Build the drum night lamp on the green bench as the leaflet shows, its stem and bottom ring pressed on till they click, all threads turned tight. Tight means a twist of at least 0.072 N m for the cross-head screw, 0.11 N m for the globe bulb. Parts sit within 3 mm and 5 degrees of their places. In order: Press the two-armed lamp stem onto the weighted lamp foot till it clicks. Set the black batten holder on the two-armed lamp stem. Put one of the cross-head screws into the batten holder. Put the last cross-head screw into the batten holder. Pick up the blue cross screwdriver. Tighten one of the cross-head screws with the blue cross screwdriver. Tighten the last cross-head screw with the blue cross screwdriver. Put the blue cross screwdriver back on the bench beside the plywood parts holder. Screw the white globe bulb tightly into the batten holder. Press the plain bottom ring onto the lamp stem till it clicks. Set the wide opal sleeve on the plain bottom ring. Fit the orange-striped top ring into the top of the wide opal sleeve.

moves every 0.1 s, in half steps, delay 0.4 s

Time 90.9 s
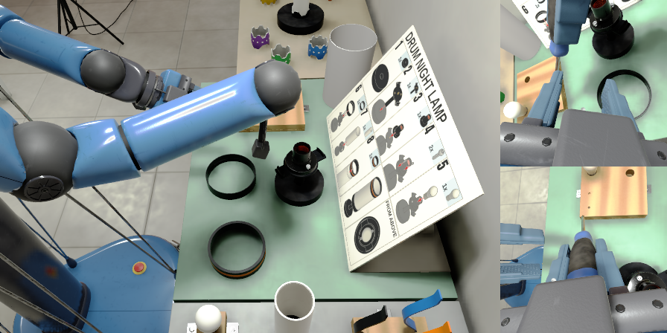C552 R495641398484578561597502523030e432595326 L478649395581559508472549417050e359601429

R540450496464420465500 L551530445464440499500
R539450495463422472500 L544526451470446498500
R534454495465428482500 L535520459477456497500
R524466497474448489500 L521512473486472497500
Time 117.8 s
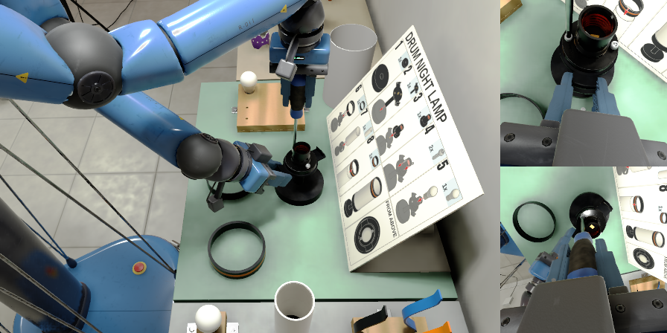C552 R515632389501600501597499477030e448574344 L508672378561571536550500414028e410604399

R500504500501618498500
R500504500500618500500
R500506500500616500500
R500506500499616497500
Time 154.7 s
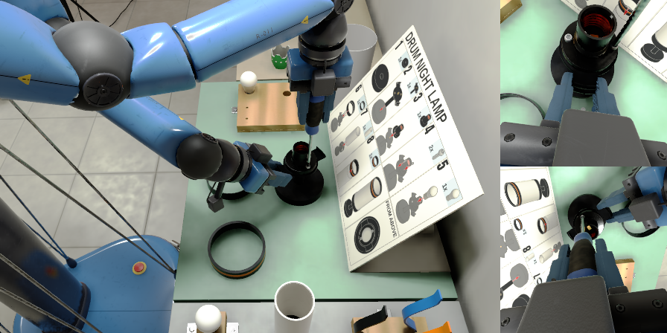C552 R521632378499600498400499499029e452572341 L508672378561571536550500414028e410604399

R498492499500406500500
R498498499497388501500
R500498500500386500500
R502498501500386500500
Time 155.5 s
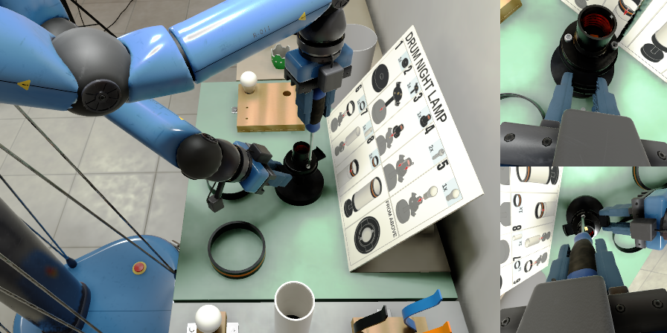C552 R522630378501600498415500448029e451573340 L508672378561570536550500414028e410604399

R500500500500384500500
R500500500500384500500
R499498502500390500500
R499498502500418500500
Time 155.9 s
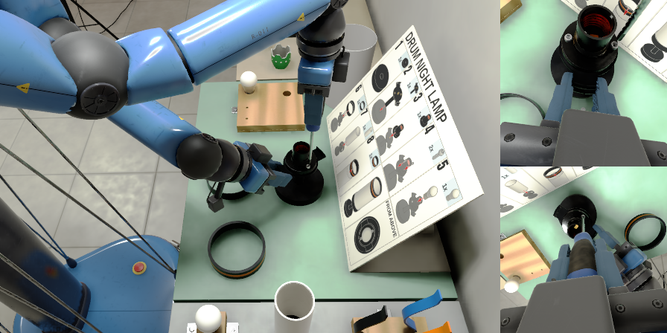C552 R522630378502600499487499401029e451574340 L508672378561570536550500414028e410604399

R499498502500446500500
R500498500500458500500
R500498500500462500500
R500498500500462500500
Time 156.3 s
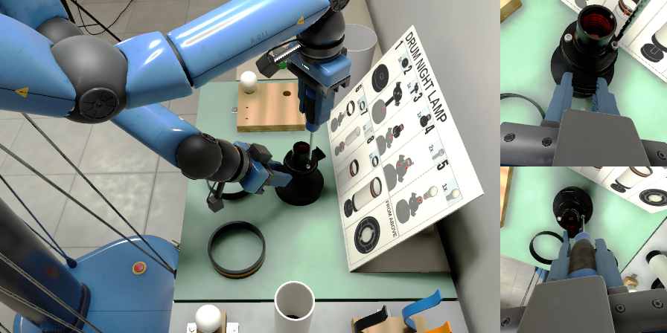C552 R522630378502600501565499424029e450575339 L508672378561570536550500414028e410604399

R499498502500458500500
R497500501500430500500
R498500499498400499500
R498498499498386499500
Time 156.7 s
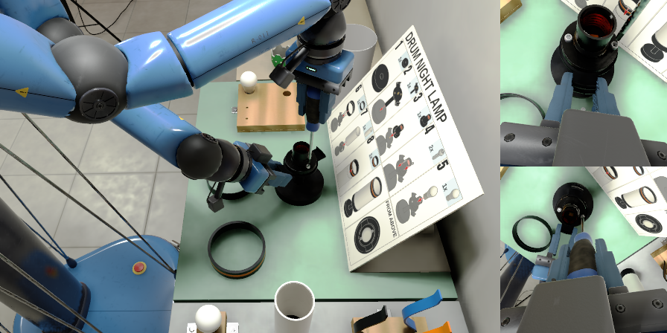C552 R522630378502600502586499449029e451575339 L508672378561570536550500414028e410604399

R500498500500384500500
R500498500500384500500
R500498500500390500500
R497498501500418500500
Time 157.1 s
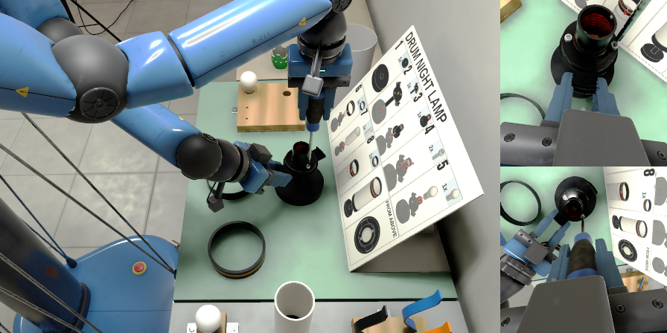C552 R522630378501600502600499508029e451575339 L508672378561570536550500414028e410604399

R498498499500448500500
R500498500500460500500
R500500500500462500500
R500498500500462500500
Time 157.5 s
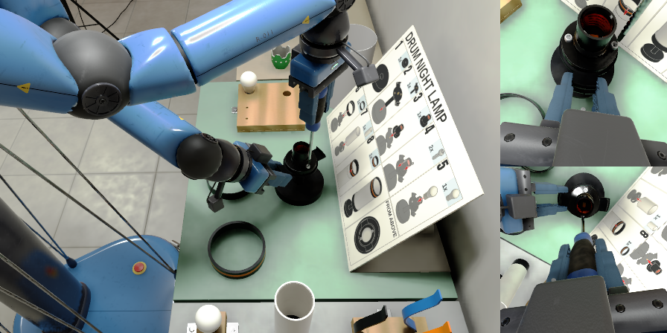C552 R522629378499600502561499579029e452574339 L508672378561570536550500414028e410604399

R500498500500464500500
R500498500500478500500
hold
hold
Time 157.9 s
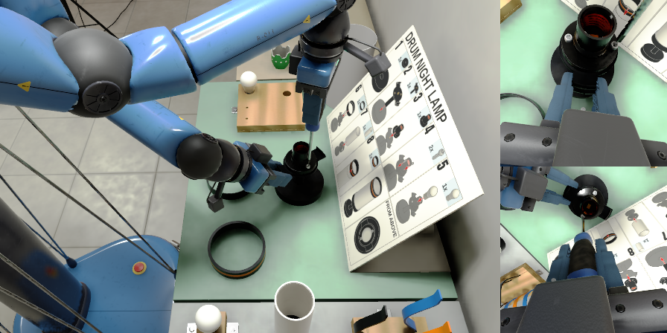C552 R521629378498600501533499595029e452573339 L508672378561570536550500414028e410604399

R500516500
R500530500500508500500
R497522501500548500500
R497512501501594498500
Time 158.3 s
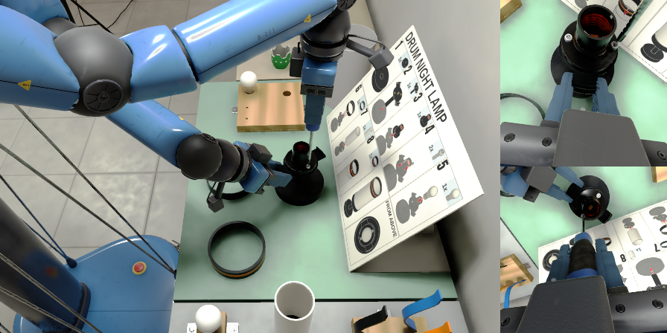C552 R521629378498600501519499598029e452573339 L508672378561570536550500414028e410604399

R500512500501612498500
R502512501503616499500
R502512501503618499500
R502512501501618498500
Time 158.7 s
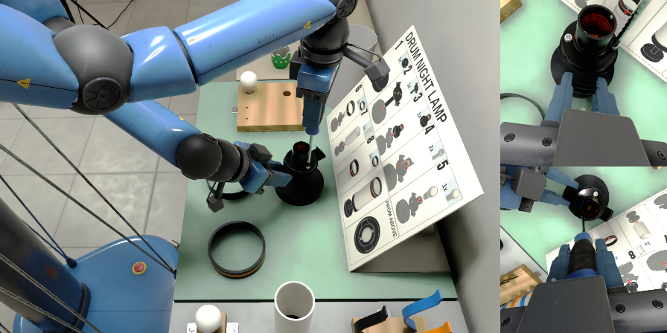C552 R521632378498600501544500590029e453572339 L508672378561571536550500414028e410604399

R502512501501616498500
R502512501501612498500
R500512500501584498500
R500512500502554496500
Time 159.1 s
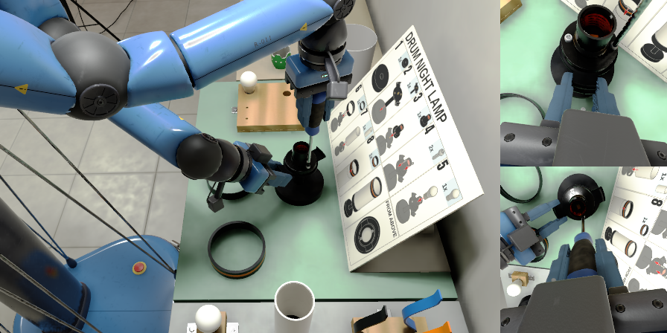C552 R522632378500600502597500523029e452574339 L508672378561571536550500414028e410604399

R500512500502542496500
R502512501501540498500
R502512501501540498500
R502512501501546498500
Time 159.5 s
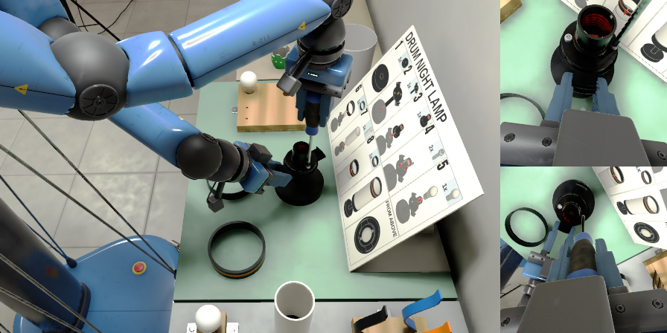C552 R522632378501600501589500454029e451574339 L508672378561571536550500414028e410604399

R502512501501572498500
R501512498500600496500
R501512498500614496500
R501512498501618498500
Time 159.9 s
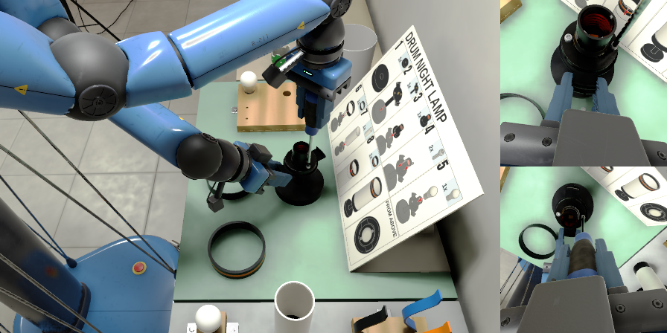C552 R522632378501600501571500429029e451574339 L508672378561571536550500414028e410604399

R501512498499618497500
R501512498499618497500
R501512498499618497500
R501512498499618497500
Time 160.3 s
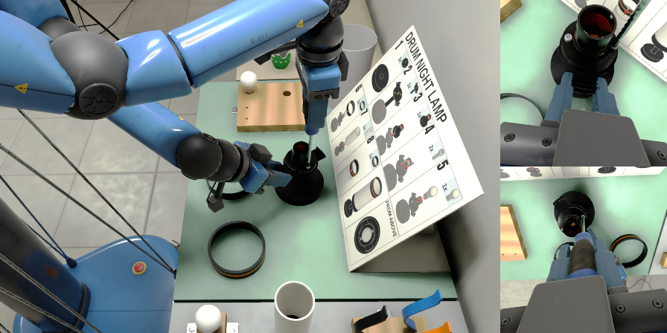C552 R521632378502600499503499400029e451574340 L508672378561571536550500414028e410604399

R501512498499616497500
R499512497499616497500
R499512497501618498500
R499510497501610498500
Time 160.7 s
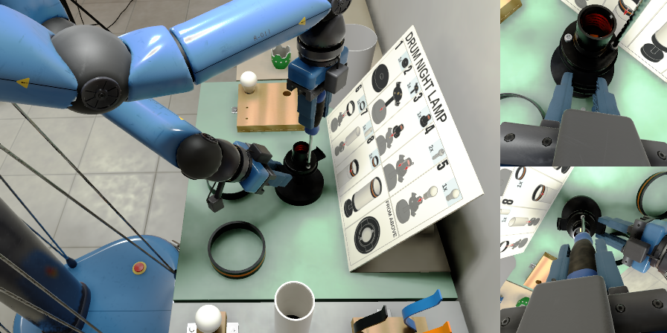C552 R521632378500600498424499435029e452573340 L508672378561571536550500414028e410604399

R501498498498568499500
R501488498498516499500
R500486500498456499500
R498492499500408500500
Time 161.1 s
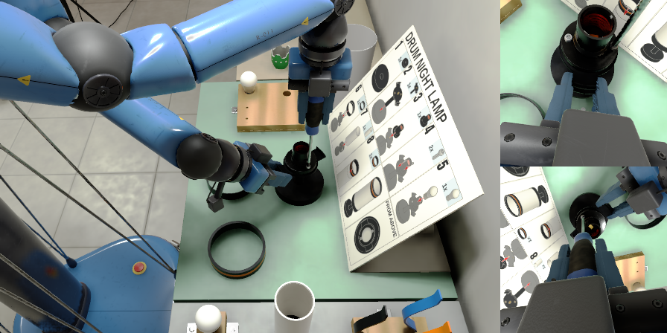C552 R521632378499600498401499517029e452572340 L508672378561571536550500414028e410604399

R498496499500388500500
R500498500500386500500
R500498500500384500500
R502498501500384500500
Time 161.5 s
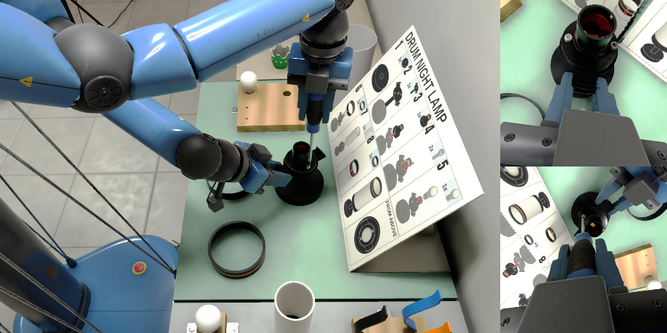C552 R522631378499600498401499510029e452572340 L508672378561570536550500414028e410604399

R500498500499384502500
R500498500499386502500
R500500500500386500500
R499500502500384500500
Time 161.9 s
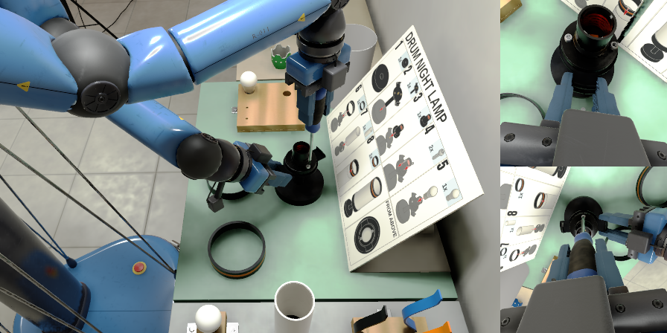C552 R522630378502600498429500430029e451574340 L508672378561571536550500414028e410604399

R499498502500384500500
R500498500500384500500
R500498500500384500500
R499498502500384500500
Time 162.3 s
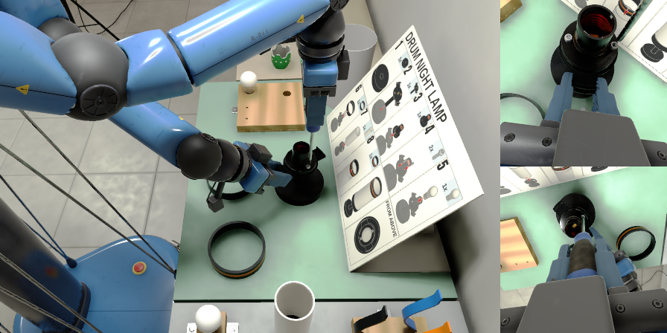C552 R522630378502600499509499400029e451575339 L508672378561571536550500414028e410604399

R499498502500384500500
R499498502500384500500
R500498500500384500500
R498498499500384500500
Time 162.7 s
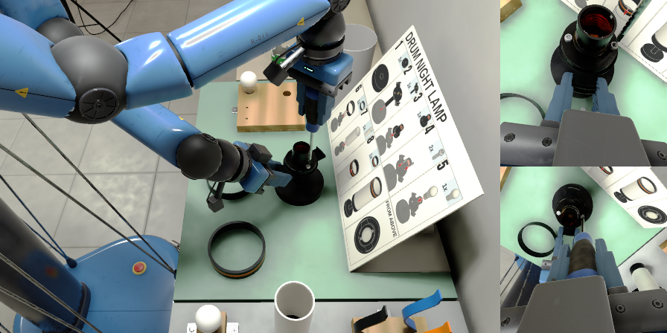C552 R522630378502600501583499444029e450575339 L508672378561571536550500414028e410604399

R498498499500384500500
R498498499500384500500
R498500499500384500500
R500500500501394498500
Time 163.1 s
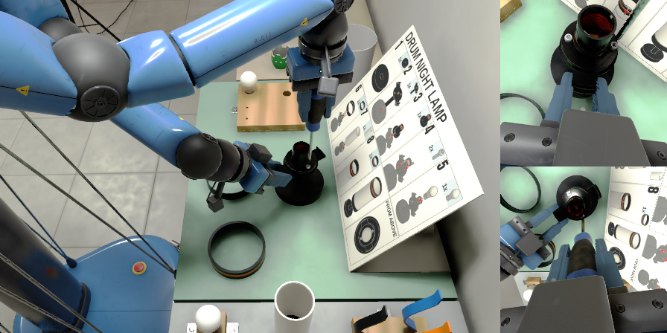C552 R522630378500600502596499529029e451574339 L508672378561571536550500414028e410604399

R499498502501434498500
R499498502500476500500
R500498500
hold
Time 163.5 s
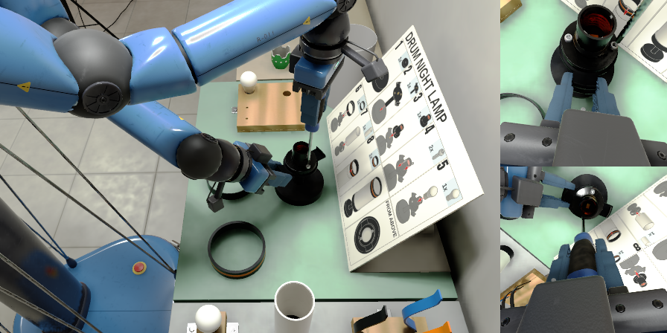C552 R521630378498600501538499592029e452573339 L508672378561571536550500414028e410604399

R500502500
R500514500
R500524500498508499500
R500518500498550499500
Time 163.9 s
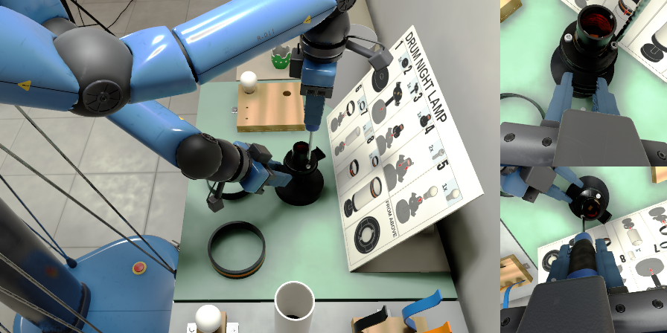C552 R521630378498600501519499598029e452573339 L508672378561571536550500414028e410604399

R500510500500594500500
R500510500501612498500
R500510500501616498500
R500510500501616498500
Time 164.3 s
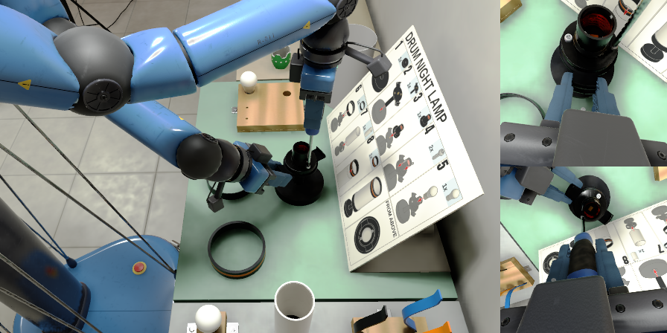C552 R522632378498600501527500596029e452573339 L508672378561571536550500414028e410604399

R500510500501616498500
R502510501501618498500
R502510501501618498500
R502510501501618498500
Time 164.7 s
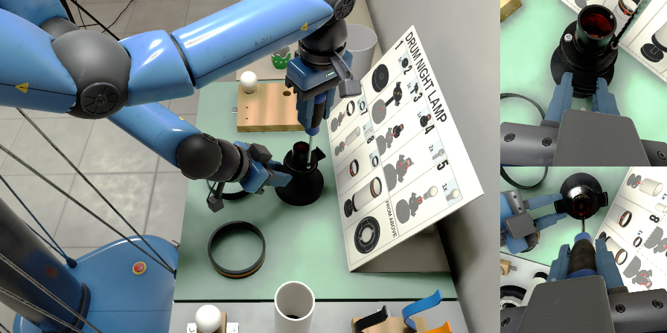C552 R521632378500600502590500544029e452574339 L508672378561571536550500414028e410604399

R501510498501616498500
R501510498502616496500
R501510498502618496500
R502510501499618497500
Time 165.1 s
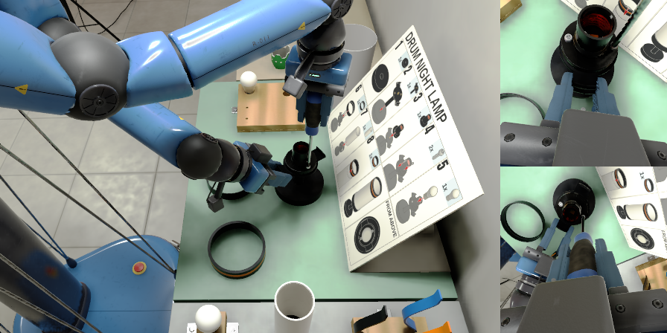C552 R522632378501600501591500458029e451574339 L508672378561571536550500414028e410604399

R502510501499618497500
R501510498499618497500
R502510496502616496500
R502510496499618497500
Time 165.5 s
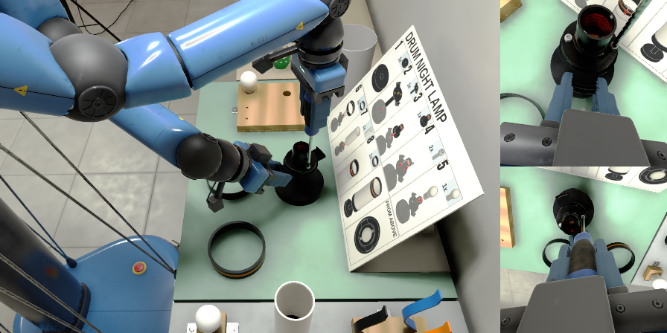C552 R521632378502600500525500403029e451575339 L508672378561571536550500414028e410604399

R501510498499618497500
R501510498499618497500
R501510498499616497500
R501510498499616497500
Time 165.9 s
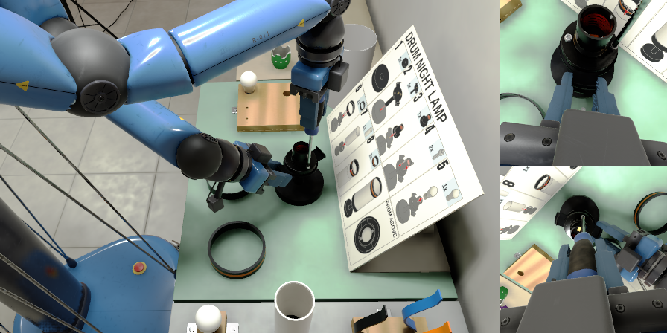C552 R521632378501600498441499420029e451574340 L508672378561571536550500414028e410604399

R499508497499610497500
R499496497499568497500
R501486498498516499500
R501484498498456499500
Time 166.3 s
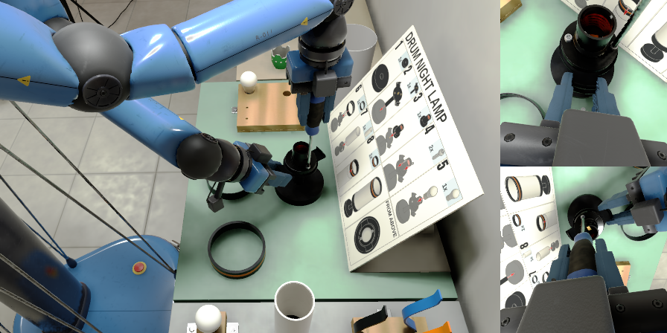C552 R521632378499600498400499495029e452572340 L508672378561571536550500414028e410604399

R500490500500412500500
R498498499499422502500
R500498500500448500500
R500498500500460500500
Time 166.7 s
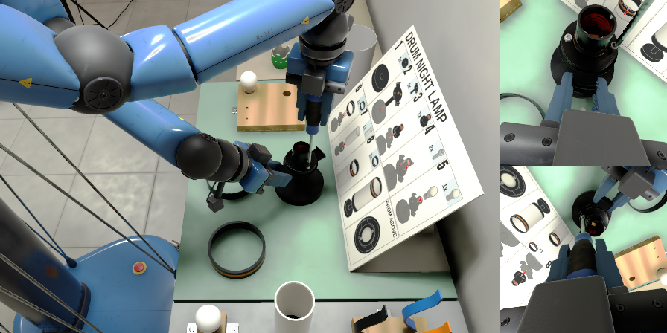C552 R522631378499600498404500529029e452573340 L508672378561570536550500414028e410604399

R500500500500462500500
R501498503500462500500
R499498502500456500500
R500498500500430500500
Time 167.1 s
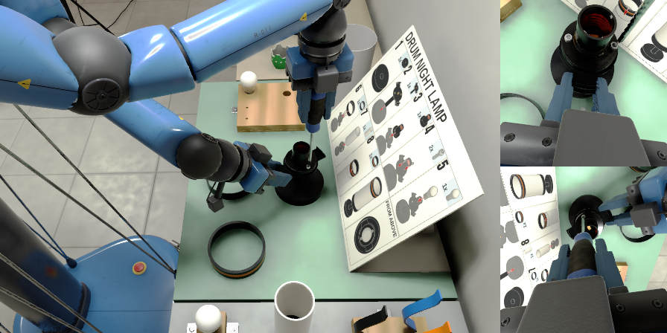C552 R522630377500600498403500477029e452573340 L508672378561571536550500414028e410604399

R500500500500400500500
R500500500500388500500
R500498500500386500500
R500498500499384502500
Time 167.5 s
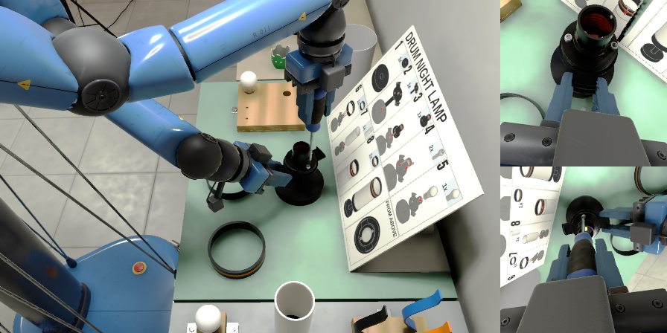C552 R522630378501600498417500445029e451573340 L508672378561571536550500414028e410604399

R500498500499384502500
R500498500500384500500
R499498502500384500500
R499500502500384500500
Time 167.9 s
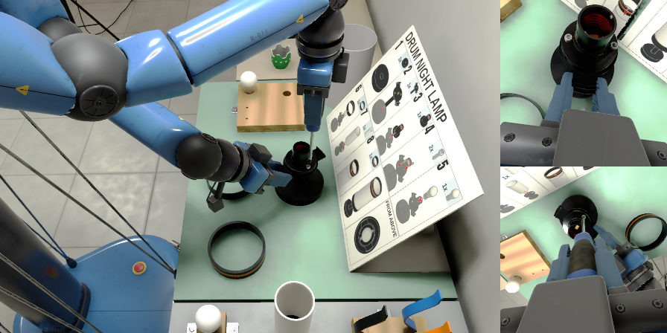C552 R522630378503600499487500401029e450575339 L508672378561571536550500414028e410604399

R499498502500386500500
R498498499500384500500
R498498499500384500500
R500498500500384500500
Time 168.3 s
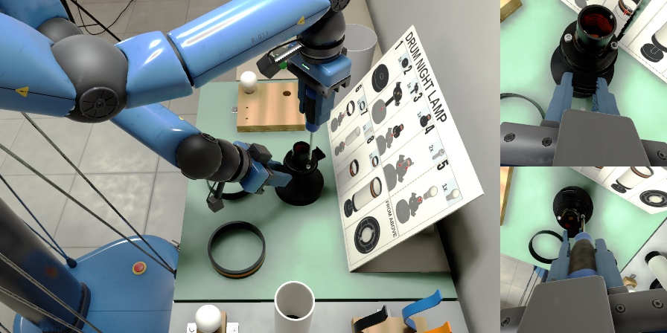C552 R522630378502600501569500427029e450575339 L508672378561571536550500414028e410604399

R499498502500384500500
R497498501500384500500
R498500499500384500500
R500498500501384498500
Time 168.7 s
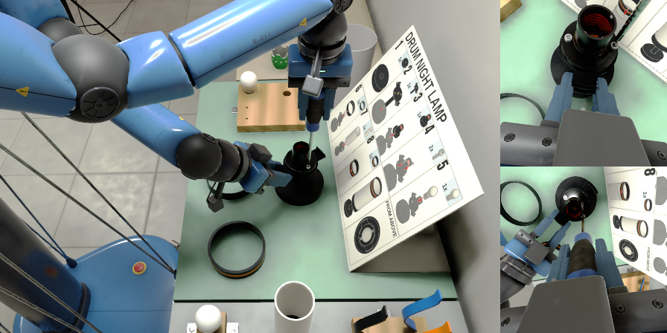C552 R522630378500600502600500507029e451575339 L508672378561571536550500414028e410604399

R500498500501392498500
R500498500500434500500
R500498500500478500500
hold
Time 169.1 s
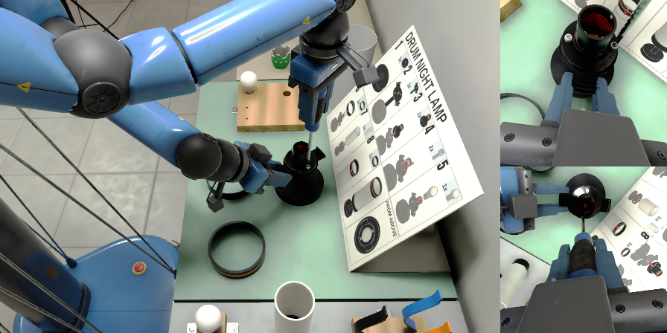C552 R521630378498600502557500582029e452573339 L508672378561571536550500414028e410604399

hold
R500516500500500500500
R500530500500508500500
R500522500500548500500
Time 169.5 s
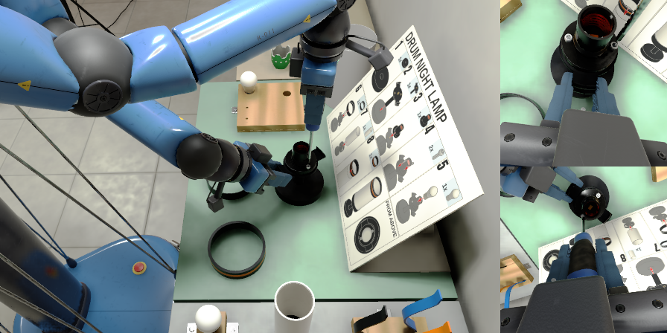C552 R521629378498600501520499598029e452573339 L508672378561571536550500414028e410604399

R500510500500592500500
R498510499500614500500
R500510500500616500500
R500510500500616500500
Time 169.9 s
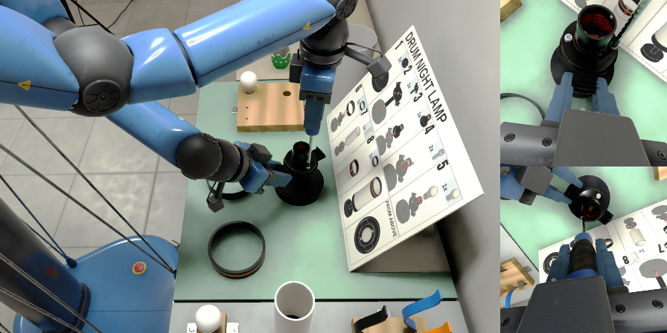C552 R522632378498600501527500596029e452573339 L508672378561571536550500414028e410604399

R500510500500618500500
R500510500501618498500
R500510500501618498500
R500510500501618498500
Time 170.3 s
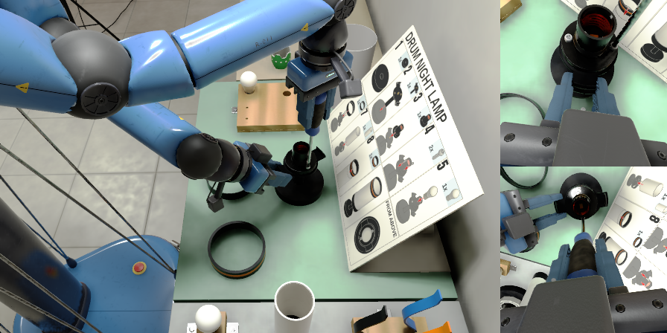C552 R522632378499600502590500544029e452573339 L508672378561571536550500414028e410604399

R500510500501616498500
R500510500501616498500
R502510501501618498500
R502510501501618498500
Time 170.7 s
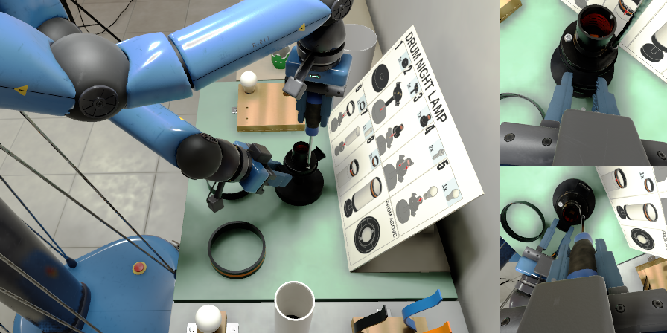C552 R522632378501600501591500458029e451574339 L508672378561571536550500414028e410604399

R501510498499616497500
R501510498499618497500
R501510498499618497500
R501510498499618497500
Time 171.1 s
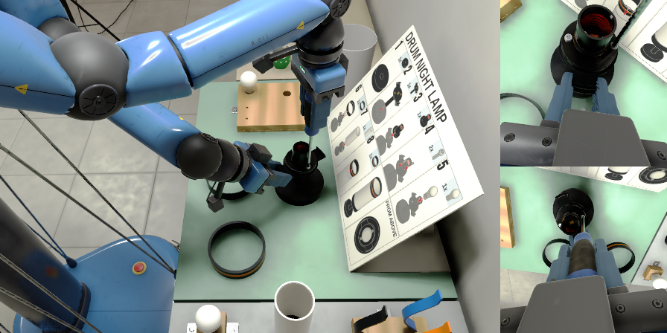C552 R521632378501600500525499403029e451574339 L508672378561571536550500414028e410604399

R501510498499618497500
R501510498499618497500
R501510498499616497500
R499510497499616497500
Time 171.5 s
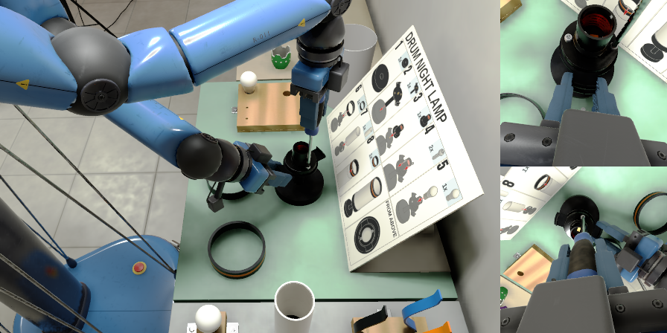C552 R521632378501600498440499420029e451573340 L508672378561571536550500414028e410604399

R499508497499610497500
R499498497499568497500
R501486498498516499500
R501484498498456499500
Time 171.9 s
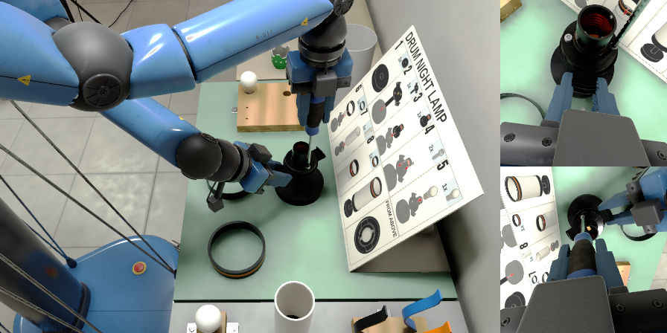C552 R521633378499600498400499495029e452572340 L508672378561571536550500414028e410604399

R500490500500408500500
R498498499499388502500
R500498500500386500500
R502498501500386500500
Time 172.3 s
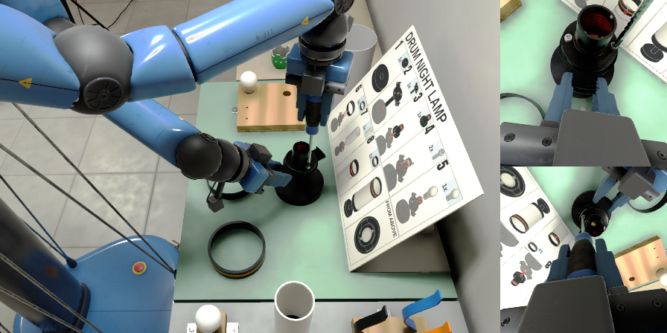C552 R522631378499600498404500529029e452573340 L508672378561571536550500414028e410604399

R502498501500384500500
R500498500499384502500
R498500499499384502500
R499500502500384500500
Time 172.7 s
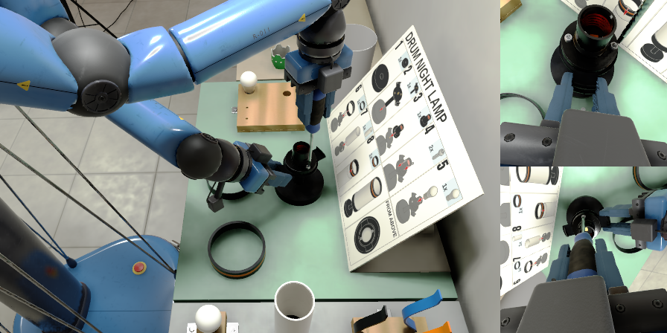C552 R522630378501600498415500448029e451574340 L508672378561571536550500414028e410604399

R499500502500386500500
R500498500500384500500
R500498500500384500500
R499498502500384500500
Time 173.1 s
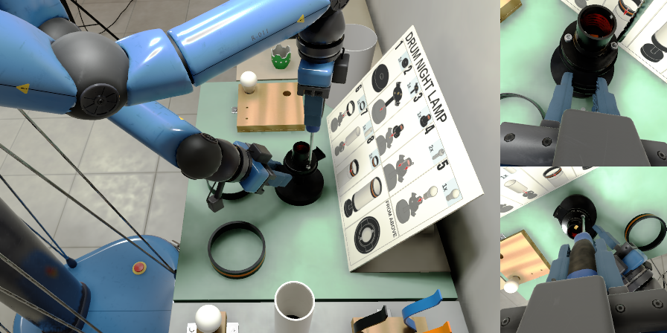C552 R522630378502600499487499401029e451574340 L508672378561571536550500414028e410604399

R499498502500384500500
R500498500500384500500
R500498500500384500500
R500498500498386499500
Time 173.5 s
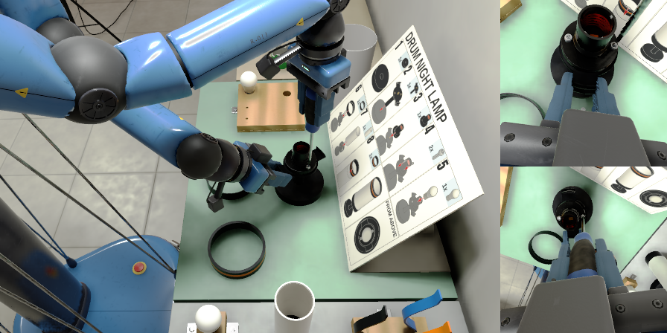C552 R522630378502600501569499427029e450575339 L508672378561571536550500414028e410604399

R498498499498386499500
R497498501500384500500
R497498501500384500500
R498498499500384500500
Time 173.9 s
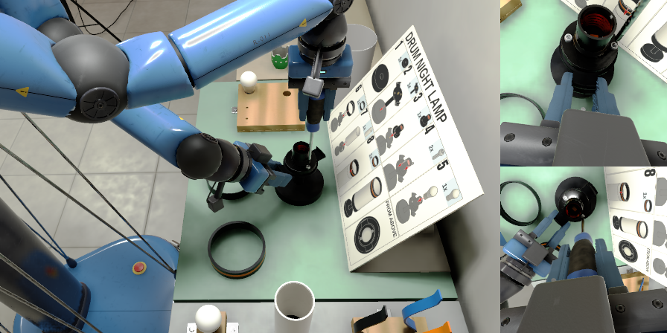C552 R522630378500600502600499507029e451575339 L508672378561571536550500414028e410604399

R500500500500392500500
R500500500500432500500
R500498500
R500498500500496500500
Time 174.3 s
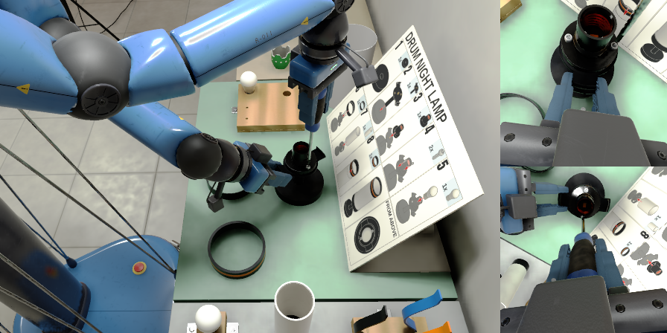C552 R521630378499600502557499582029e451574339 L508672378561571536550500414028e410604399

hold
hold
R500516500
R500530500500508500500
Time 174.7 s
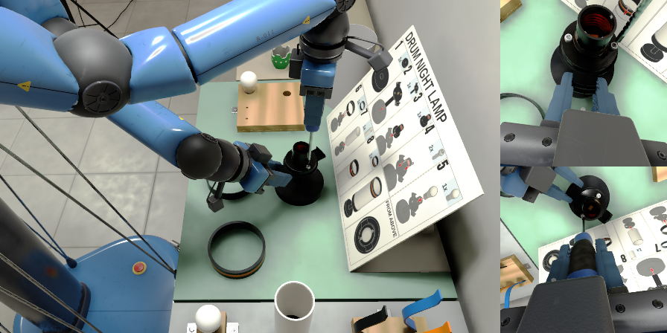C552 R521630378498600501520499598029e452573339 L508672378561571536550500414028e410604399

R500522500500550500500
R498512499500594500500
R498512499500612500500
R500512500500616500500
